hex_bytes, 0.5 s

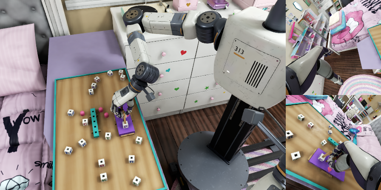R -78 718 583, -2 100 1, -95 -2 -30, 18, tips 15 30 124, 21 63 125, 4 63 125, -12 57 122, -28 59 109. L 177 453 105, 0 100 0, 77 0 64, 96, tips 15 12 123, 21 -106 124, 4 -106 125, -13 -107 122, -28 -104 102. Base. Camera 1546, 1 72 70, 100 -1 0

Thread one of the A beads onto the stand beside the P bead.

7FE7ED942800800800F8F800800800800800800800800800800800800800800800800800800800800800000800800800800800800800800800800800800800800800800800800
